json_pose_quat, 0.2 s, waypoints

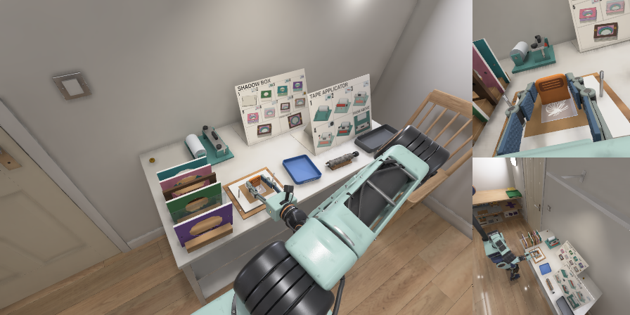R 426 -238 64, 97 2 -24, 2 -100 0, 57. Base. Head -29 46. Camera -10 97 767, 61 -33 -72, -48 -88 0
{"arm": {"position": [0.426, -0.238, 0.064], "rotation": [0.005, -0.786, -0.008, -0.618], "gripper": 0.057}, "base": [0.000, 0.000, 0.000], "head": [-0.500, 0.799]}

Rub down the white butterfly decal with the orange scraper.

{"arm": {"position": [0.406, -0.240, 0.060], "rotation": [0.004, -0.793, -0.006, -0.609], "gripper": 0.045}}
